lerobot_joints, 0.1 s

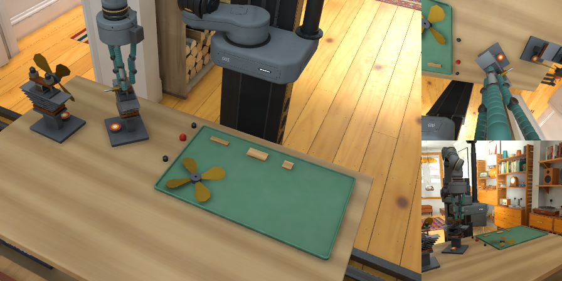R joints 73 -63 17 104 -19 69 -85, 434 -206 204, -1 1 -100, 83 -56 -1, 25. Torso joints 790. Base. Camera 1233 449 899, -67 -32 -67, -45 89 3
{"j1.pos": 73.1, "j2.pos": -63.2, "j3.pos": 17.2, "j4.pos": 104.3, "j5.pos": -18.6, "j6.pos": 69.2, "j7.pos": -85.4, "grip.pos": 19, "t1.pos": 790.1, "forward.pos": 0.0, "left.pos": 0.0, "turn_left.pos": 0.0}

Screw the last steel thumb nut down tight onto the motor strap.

{"j1.pos": 73.9, "j2.pos": -63.9, "j3.pos": 17.5, "j4.pos": 103.8, "j5.pos": -18.6, "j6.pos": 69.6, "j7.pos": -63.1, "grip.pos": 15, "t1.pos": 789.1, "forward.pos": 0.0, "left.pos": 0.0, "turn_left.pos": 0.0}
